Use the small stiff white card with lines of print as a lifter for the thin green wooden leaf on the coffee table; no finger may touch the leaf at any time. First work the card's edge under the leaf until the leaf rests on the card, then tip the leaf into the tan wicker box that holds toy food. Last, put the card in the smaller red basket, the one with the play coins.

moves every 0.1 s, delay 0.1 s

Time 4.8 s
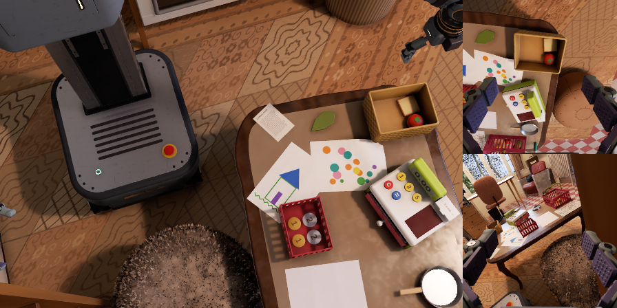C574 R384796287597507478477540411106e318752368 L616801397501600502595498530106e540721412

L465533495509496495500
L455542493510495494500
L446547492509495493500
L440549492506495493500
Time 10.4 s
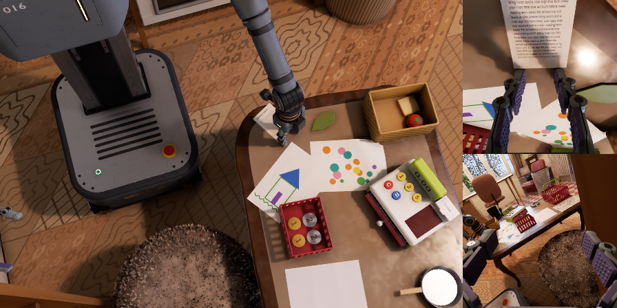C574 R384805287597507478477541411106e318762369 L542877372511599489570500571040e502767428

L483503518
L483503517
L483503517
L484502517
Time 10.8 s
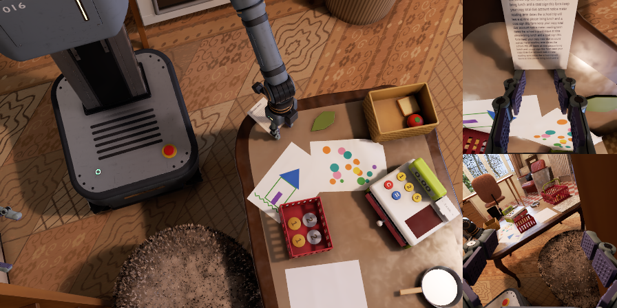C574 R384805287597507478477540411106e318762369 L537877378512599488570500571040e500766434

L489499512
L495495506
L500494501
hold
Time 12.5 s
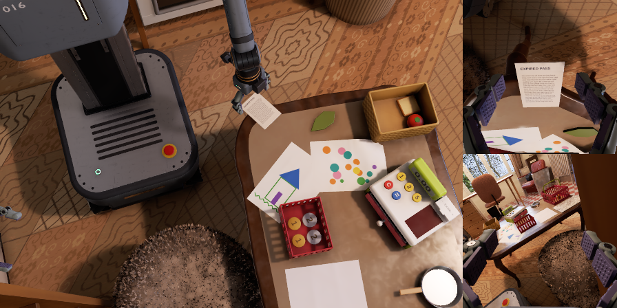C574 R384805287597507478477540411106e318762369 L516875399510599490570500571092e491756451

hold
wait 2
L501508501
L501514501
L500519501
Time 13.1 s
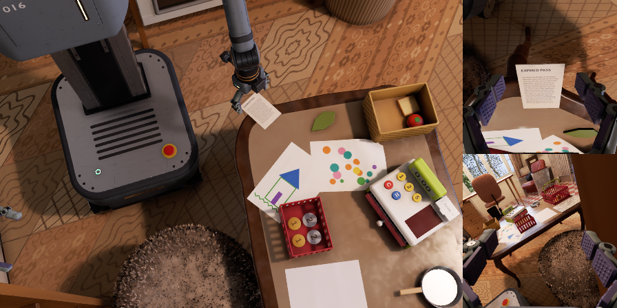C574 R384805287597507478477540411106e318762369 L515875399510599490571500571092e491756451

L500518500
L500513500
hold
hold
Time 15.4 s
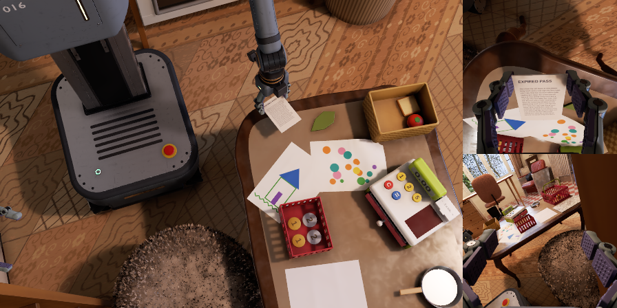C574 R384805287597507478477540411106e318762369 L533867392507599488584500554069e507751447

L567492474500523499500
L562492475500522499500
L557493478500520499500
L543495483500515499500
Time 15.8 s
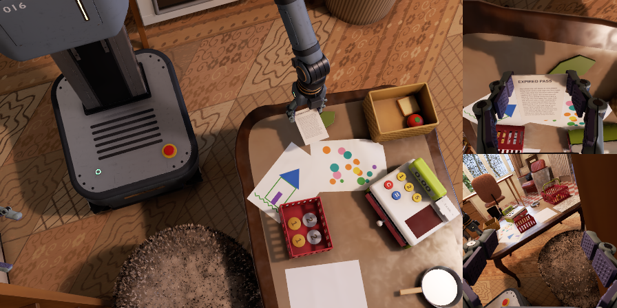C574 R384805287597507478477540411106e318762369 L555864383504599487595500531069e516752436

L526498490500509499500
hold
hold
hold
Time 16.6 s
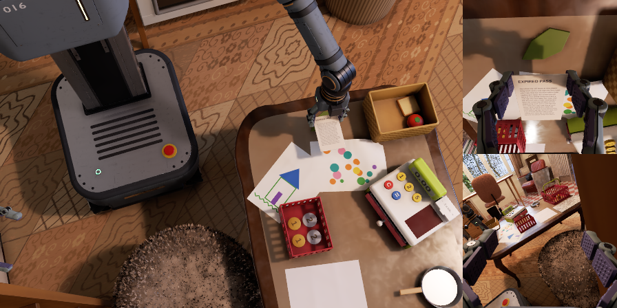C574 R384805287597507478477540411106e318762369 L565863379502599488598500518069e519755428

L489479518530495506500
L489479517532496507500
L490480515533495507500
L490481513532495508500
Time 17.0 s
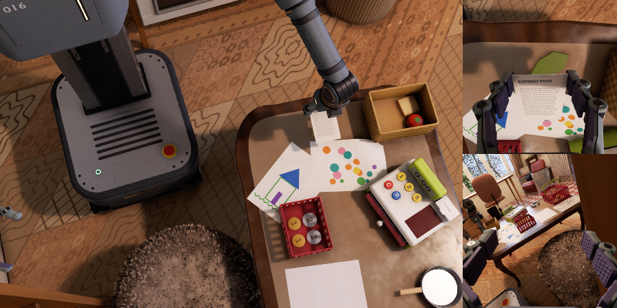C574 R384805287597507478477540411106e318762369 L562856384496598518597500522069e520756425

L491482511531495508500
L492487507522497506500
L495493503513498504500
hold
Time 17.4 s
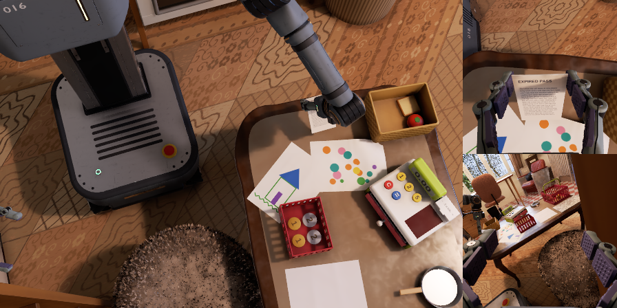C574 R384805287597507478477541411106e318762369 L559850388486587548596500527069e518762411

hold
hold
hold
R500503500 L500503500
R500510500e498508500 L500510500e501508502
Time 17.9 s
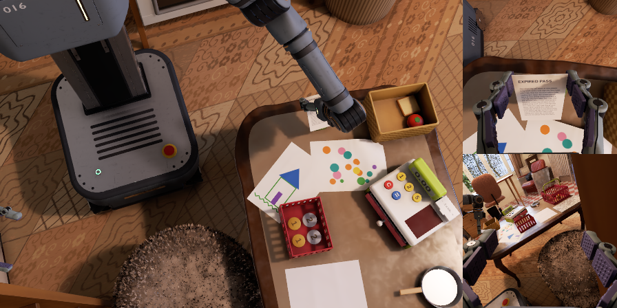C574 R384805287597507478477540411106e318762369 L559850388485584552596500528069e518763409

R500519500e498517500 L500519500e501517503
R499527500e498525500 L500527500e501525503
R499529500e498526500 L500529500e501527503
R499526501e497524500 L500526501e501525504
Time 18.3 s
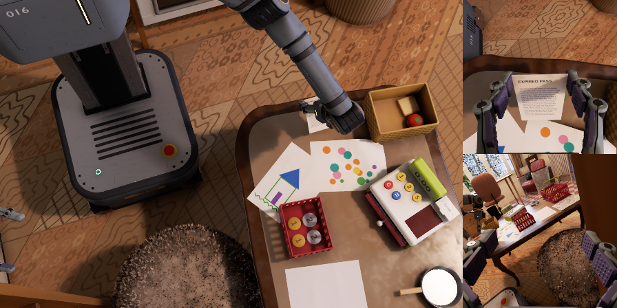C574 R384810287597507478477540411106e318766368 L559854388485584552596500528069e518767408

R500518501e496516500 L500518500e501517504
hold
hold
hold
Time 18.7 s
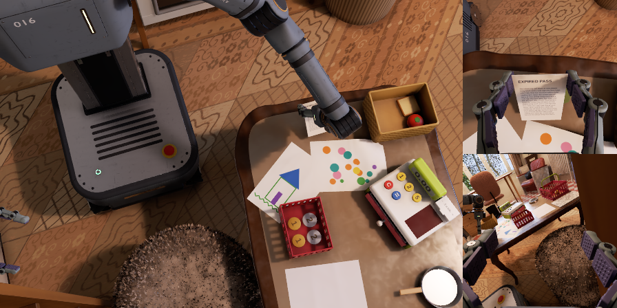C574 R384817287597507478477540411106e318773369 L559861388485584552596500528069e518774409

hold
hold
R499501500 L501510500504500501500
L501517501507500502500
L501517509
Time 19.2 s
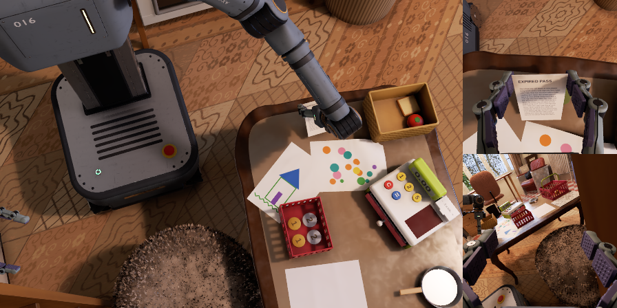C574 R384817287597507478477540411106e318773369 L559862388484583553596500528069e518774408

L502510521504501500500
L504504532
L504502538
L504501537
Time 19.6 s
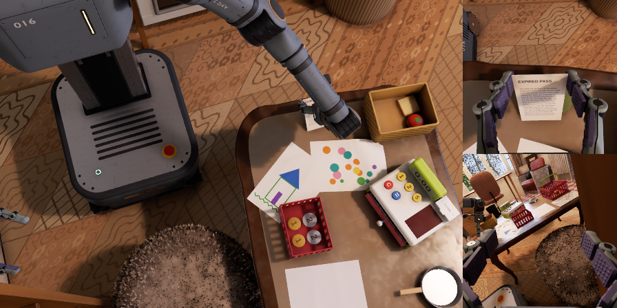C574 R384817287597507478477540411106e318773368 L560865395484580558596499527069e517776404

L503501532
L503501527
L503501523499500500500
L506498512492501498500
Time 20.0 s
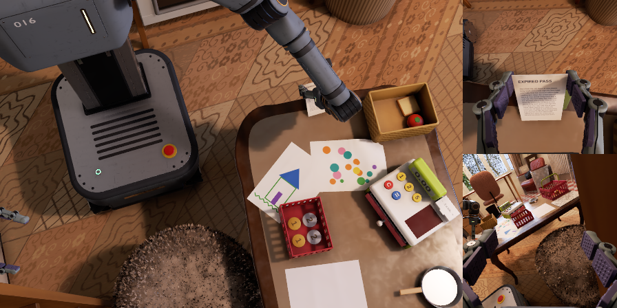C574 R384817287597507478477540411106e318773369 L561865405484580557596500528069e518773412

L508496499483502495500
L513502484471505493500
L516511472463507492500
L520519465459508492500
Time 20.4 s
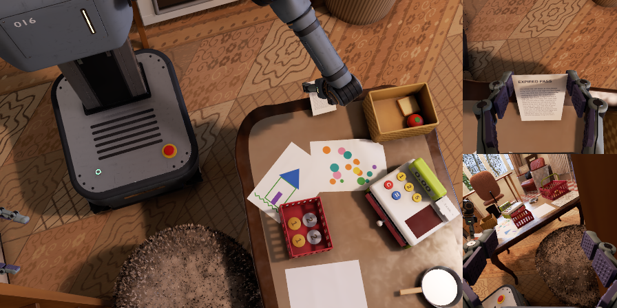C574 R384817287597507478477540411106e318773368 L564865405490591541597499524069e521767423

L521520463461507492500
L517515473472504494500
hold
L505503495
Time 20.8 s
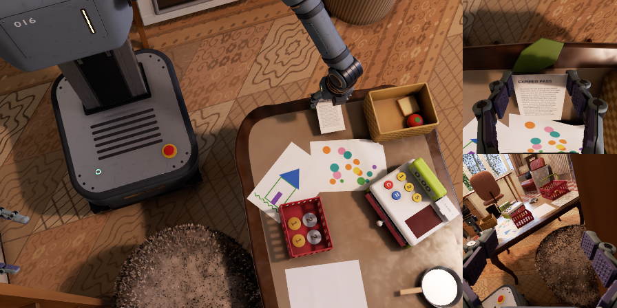C574 R384817287597507478477540411106e318773368 L570871394498600504599501517069e523762430

hold
hold
hold
L495497508506494501500
L490492515512487503500
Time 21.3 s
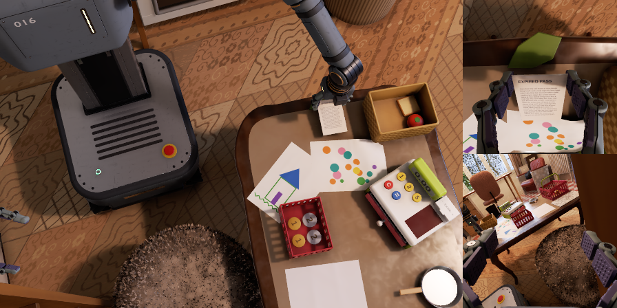C574 R384817287597507478477540411106e318773368 L570871394499600502599500517069e523761430

L485488520518481505500
L484487521520478507500
L486487521521477508500
L488488520521477510500
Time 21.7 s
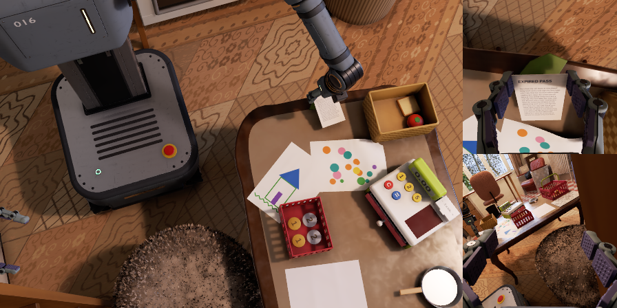C574 R384817287597507478477540411106e318773368 L566867400492598519593500537069e524760430

L490491518520478511500
L493495515519480512500
L497503511516484510500
L496509506513490509500
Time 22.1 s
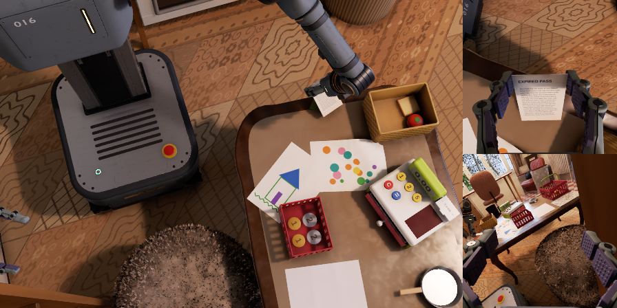C574 R384817287597507478477540411106e318773369 L563864406474590536581500558069e524765423

L494510504508496506500
L493507505
L494503509
L495502511
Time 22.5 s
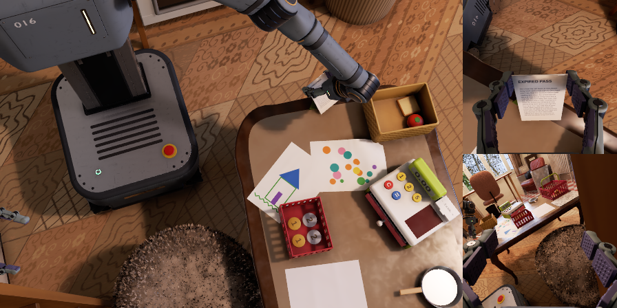C574 R384817287597507478477541411106e318773369 L562866407466584542578500563069e523770410

L497501508500500501500
L499501505500500500500
L500497505497502497500
L499494510493505494500
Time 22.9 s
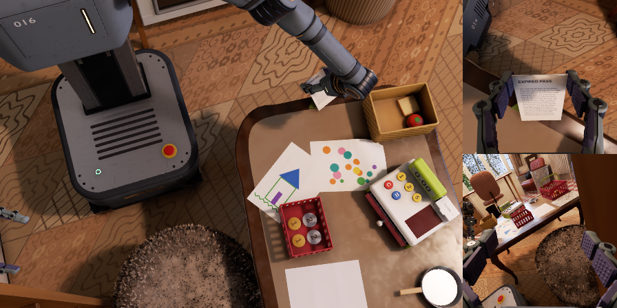C574 R384817287597507478477540411106e318773369 L561866410466584542578500563069e522770413

L497498522487512491500
L494505533483518491500
L493513540481523491500
L494516542479525492500
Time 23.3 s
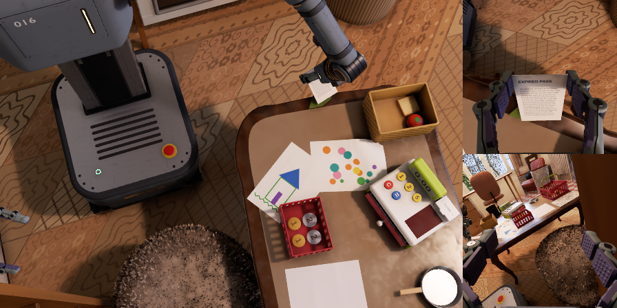C574 R384817287597507478477540411106e318773368 L560866417481592534586499551069e523761430

L497517541479525493500
L500515538480524493500
L502510527486517495500
L502506516
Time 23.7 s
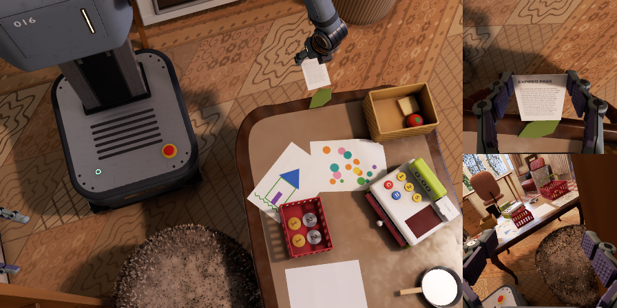C574 R384817287597507478477540411106e318773368 L559871430495599516597501526069e524749442

hold
hold
L500501500
hold
L500506501497500499500
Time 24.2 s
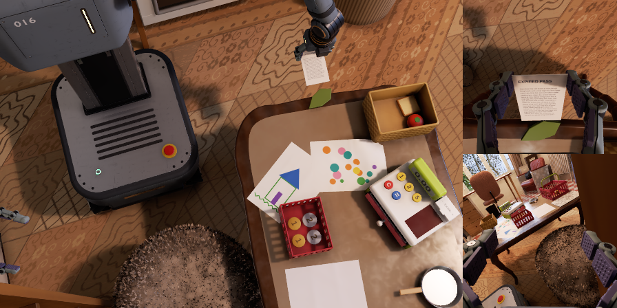C574 R384817287597507478477540411106e318773368 L560872432497599512598500521069e523748444

L501514502493500498500
L501522503489500497500
L501525502487500496500
L501524500487500496500
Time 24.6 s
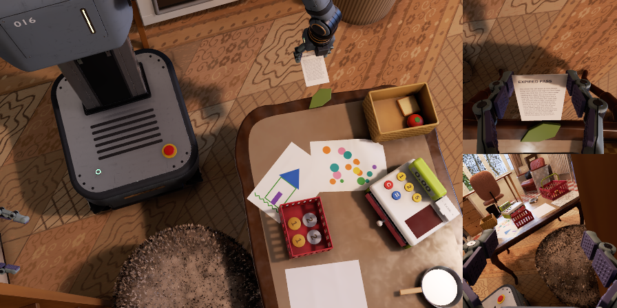C574 R384817287597507478477540411106e318773368 L560876433498600504598501521069e520751445

L502521496488500496500
L503517491489500497500
L504512486491500498500
L504506485494500498500
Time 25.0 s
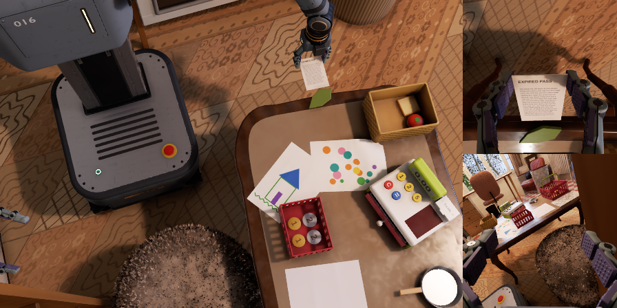C574 R384817287597507478477540411106e318773369 L560882431502600490598500521069e515759444

L503502487
L502498492
L501494496499500500500
L500493500
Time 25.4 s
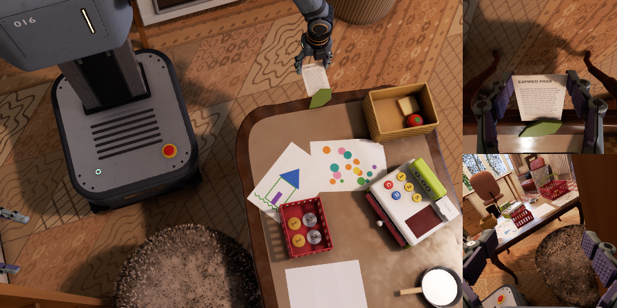C574 R384817287597507478477540411106e318773368 L561883427503599487598500521069e515761442

L499495502
L499498506
L498500511
L497500516
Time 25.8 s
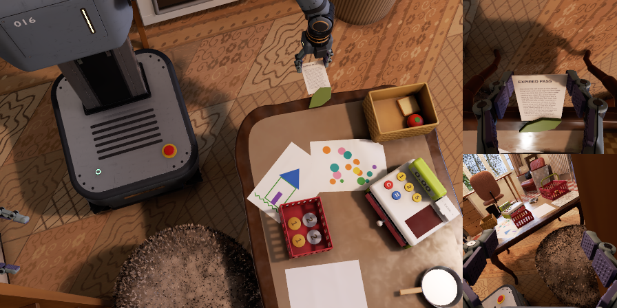C574 R384817287597507478477540411106e318773368 L561881428503599486598500521069e516758444

L496501518
L497502516
L498503512
L499505507
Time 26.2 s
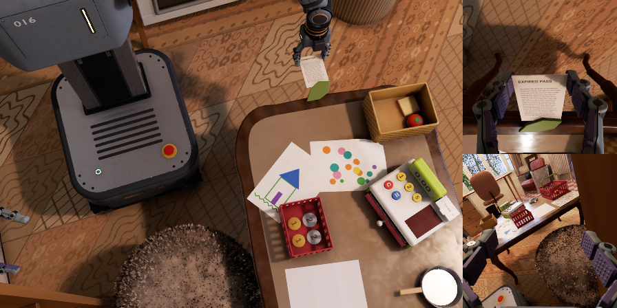C574 R384817287597507478477540411106e318773369 L560881433503599486598500521069e515757445

L500508503
L500509501
L501508498
L501505494
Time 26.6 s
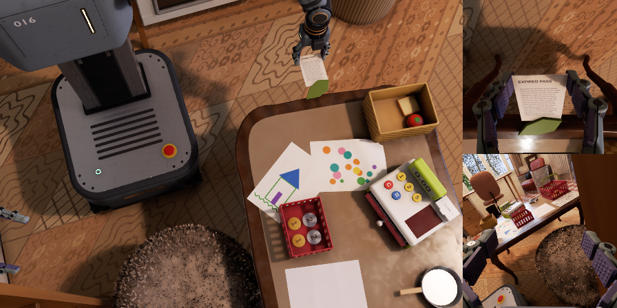C574 R384817287597507478477540411106e318773368 L560883434503599486598500521069e514759444

L503503489
L504502485
L504501483
L504501485
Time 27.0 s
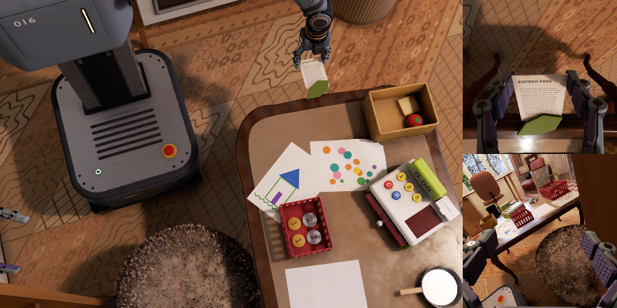C574 R384817287597507478477540411106e318773368 L561883431503599486598500521069e514761443

L503500489
L502498494
L501494497
L500491499
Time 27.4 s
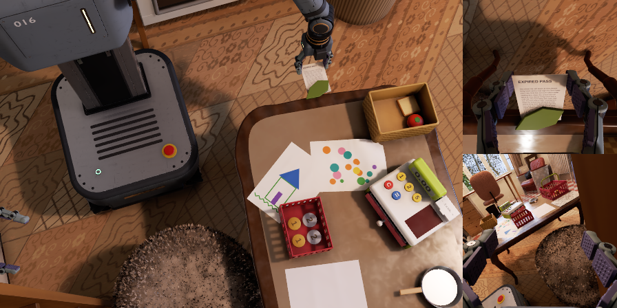C574 R384817287597507478477540411106e318773368 L562883427503599486598500521069e515761442

L500490499498500500500
L501489498
L501489495
L502489490
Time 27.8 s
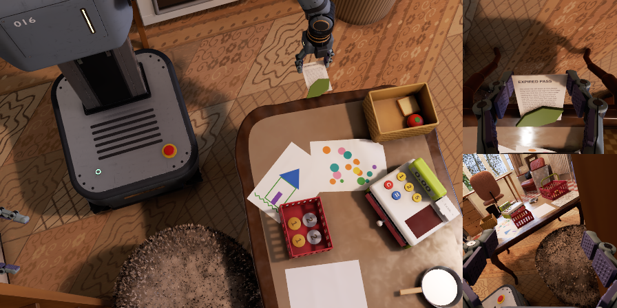C574 R384817287597507478477540411106e318773368 L562879427503599485598500521069e516757445

L503490485
L503492482
L504494481
L503496486
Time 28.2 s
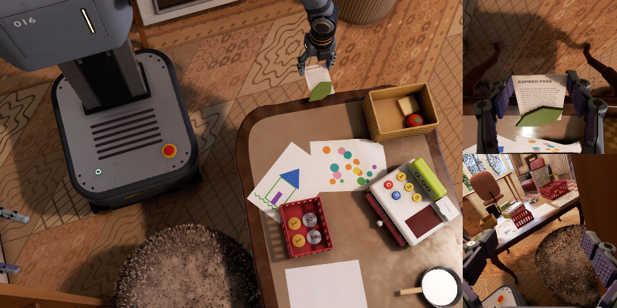C574 R384817287597507478477540411106e318773369 L562876422503599485598500521069e519752445

hold
L501500496
hold
hold
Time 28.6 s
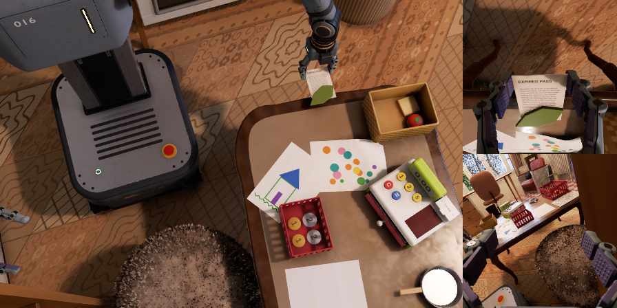C574 R384817287597507478477540411106e318773368 L563875419503599485598500521069e520751444

hold
L504492494500505499500
L510482487501510499500
L518469477501517500500
L524462470502521500500
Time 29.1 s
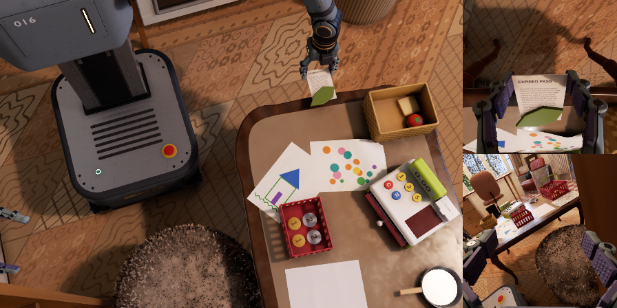C574 R384817287597507478477540411106e318773368 L564872418503599485599499517069e522749444

L530459467502524500500
L535460466503525499500
L539463466503526499500
L543465466503526498500
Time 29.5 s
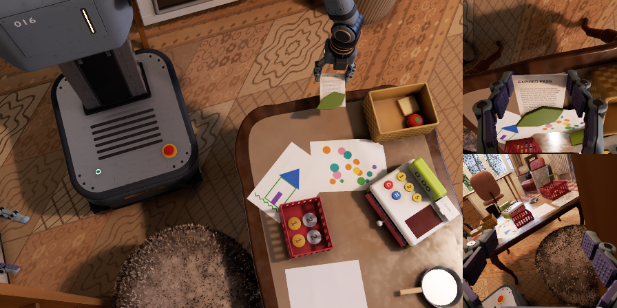C574 R384817287597507478477540411106e318773368 L573859408500599487600499492069e533736436

L546465469503525497500
L549465473504524496500
L550465480504521495500
L552466487504517494500
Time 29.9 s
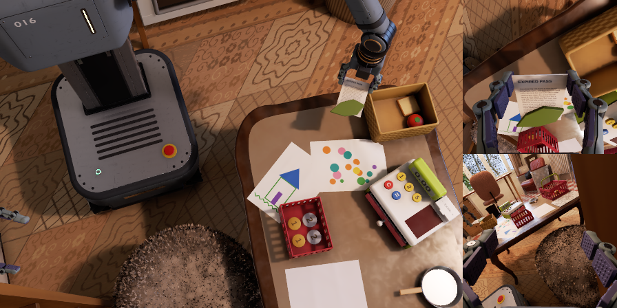C574 R384817287597507478477540411106e318773368 L587847398499600491593498463069e538732428

L553467495504513493500
L552469501504510492500
L547472504504508492500
L539477504503506493500
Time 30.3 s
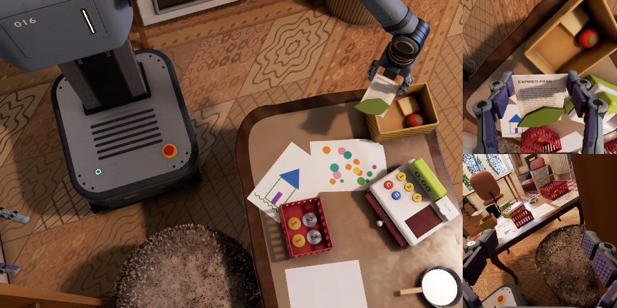C574 R384817287597507478477540411106e318773369 L604835394504600495585494447069e539737425

L525486503
L513494502
hold
hold
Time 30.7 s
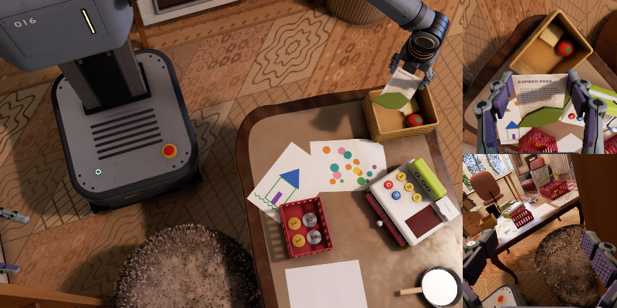C574 R384817287597507478477540411106e318773369 L614829395510600498581491443069e539740421

hold
hold
R499503500 L500502500
R499509500e498506500 L500508500e501505500
R499517500e498514500 L500517500e501513500
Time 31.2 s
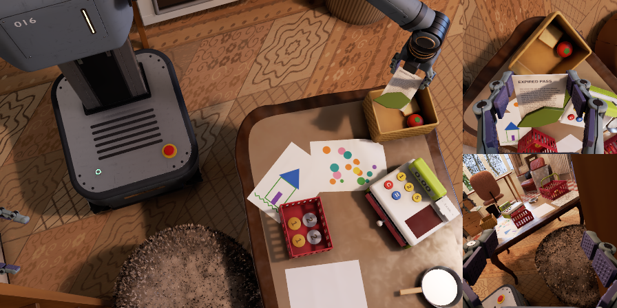C574 R384817287597507478477540411106e318773369 L614829395510599498581490443069e539740421

R500526500e499523500 L500526500e500524500
R500533500e502529500 L500533500e499532497
R499533501e501529500 L500533500e499531498
R499532501e500528500 L500532500e500530499
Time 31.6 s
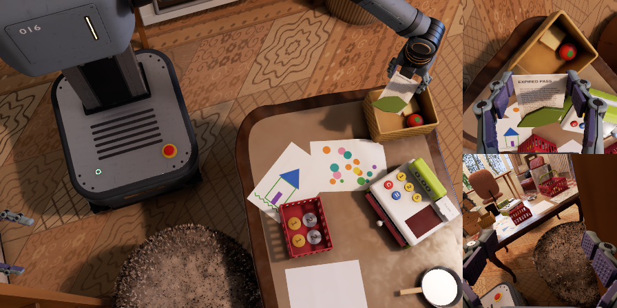C574 R384825287597507478477540411106e318780368 L614838395510599498581490443069e538747421

R499530500e498526500 L501529500e501526500
R499530500e498527500 L500529500e501526500
R499530500e498527500 L500529500e501526500
R499528500e497525500 L500527500e501524501
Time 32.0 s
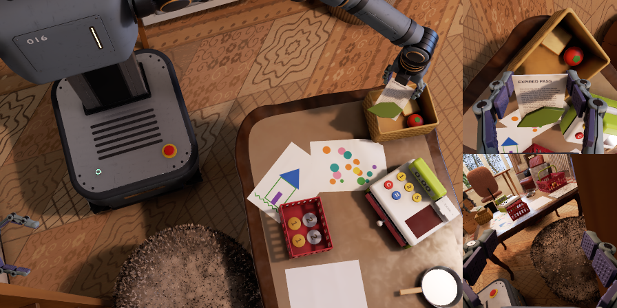C574 R384835287597507478477540411106e319790368 L614847395510599498581490443069e538758420

R499523500e494522501 L500522500e503517503
Re493514501 Le503508504
hold
hold
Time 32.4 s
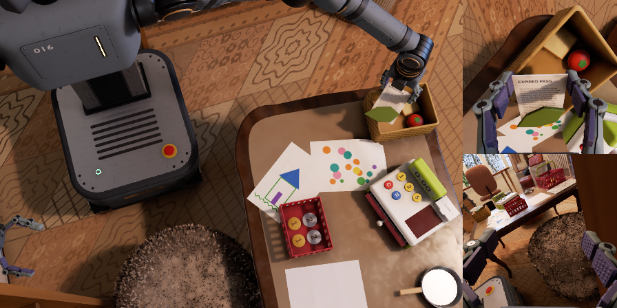C574 R384842287597507478477540411106e318798368 L614854395510599498581490443069e538765421

hold
hold
L501502505500494501500
L502502510500487501500
L502503515499482502500
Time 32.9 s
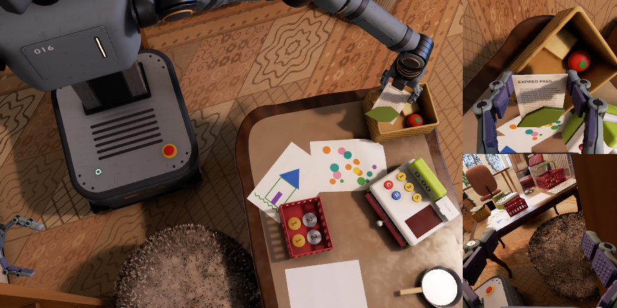C574 R384842287597507478477540411106e318798369 L614854396510600498583491445069e539765421

L501503516499480502500
L501503516498480502500
L501502514499480501500
L501502513499480500500
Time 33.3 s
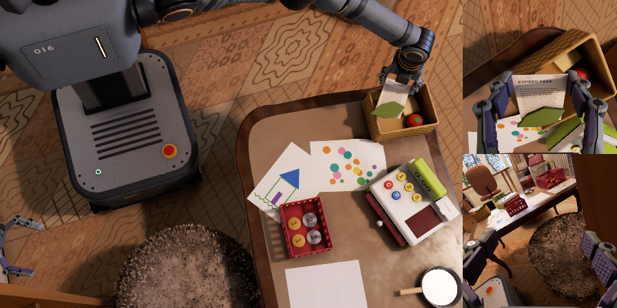C574 R384842287597507478477540411106e318798369 L615855401508600498593492465069e538767420

L500501513501480500500
L500500512501480499500
L500500510502480499500
L500500509503480498500
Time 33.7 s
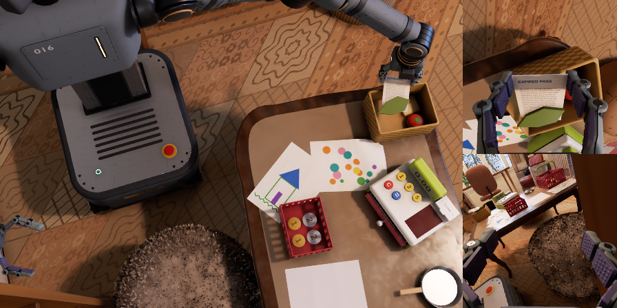C574 R384842287597507478477540411106e318798369 L615855405508600501599492487069e538766421

L499501508504481498500
L499503505508486496500
L498505501513492494500
L498503497516497492500
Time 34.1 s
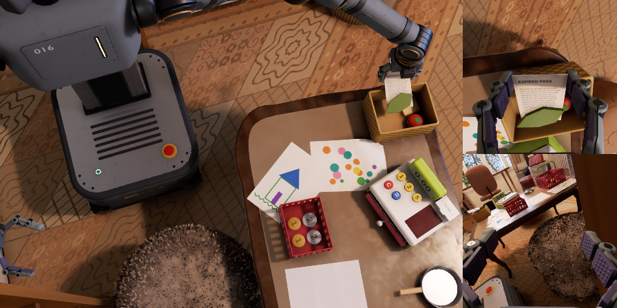C574 R384842287597507478477540411106e318798369 L615855407510599508599489506069e538765422

L498499495518499491500
L498497494518500491500
L497497494519500491500
L497497493519500491500
